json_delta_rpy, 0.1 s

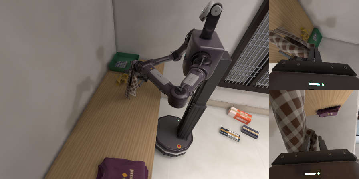R 486 85 289, 27 94 -21, -96 28 0, 29. L 544 102 477, 47 -67 -58, 34 -47 82, 2. Base. Camera 332 998 1145, 14 -70 -70, -98 -22 2

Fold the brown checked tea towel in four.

{"right": {"grip": 0.00}, "left": {"grip": 0.00}}
